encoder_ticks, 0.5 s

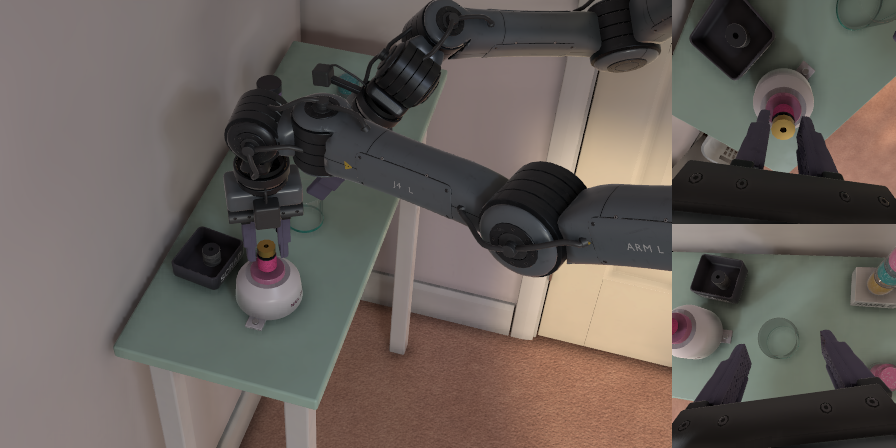R joints 23 28 -27 96 -51 -60 -105, 588 -192 98, 56 8 -83, 14 -99 0, 79. L joints 51 -22 -16 35 25 -89 113, 628 -24 101, 0 0 -100, -94 -35 0, 32. Torso joints 595. Base. Camera 374 882 1094, 12 -69 -71, -98 -18 1
2315,2362,1744,3138,1464,1365,849,79,2629,1795,1860,2443,2331,1034,3330,32,595,0,0,2048

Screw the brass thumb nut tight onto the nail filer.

2315,2363,1744,3138,1464,1365,849,79,2630,1793,1863,2439,2346,1036,3599,0,596,0,0,2048
